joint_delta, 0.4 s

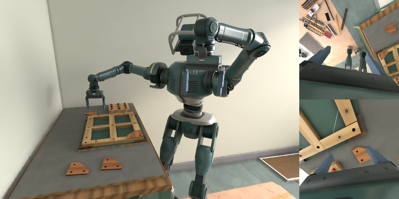R joints 71 108 -82 97 -85 80 -45, 262 -606 87, 0 1 -100, 55 -84 -1, 102. L joints 137 29 -124 68 -51 99 -150, 511 234 366, 0 0 -100, 0 -100 0, 110. Torso joints 383. Base. Camera 1181 438 529, -81 -52 -28, -53 85 -1

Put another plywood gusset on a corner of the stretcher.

R483470489304527491185500 L500500500499500500500500 B500500500
